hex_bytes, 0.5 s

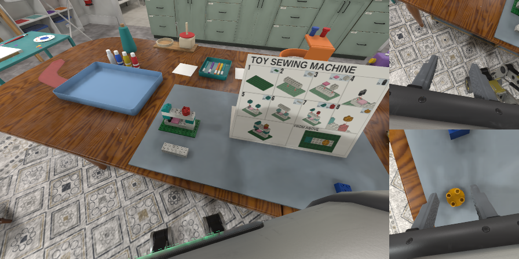R 560 454 63, -38 91 13, 32 0 95, 54. L -486 132 30, 6 86 50, 99 0 -11, 54. Base. Head -14 52. Camera 485, 0 79 62, 100 0 0

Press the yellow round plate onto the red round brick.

7DD801850800800800DFB800800800800800800837800800800800800
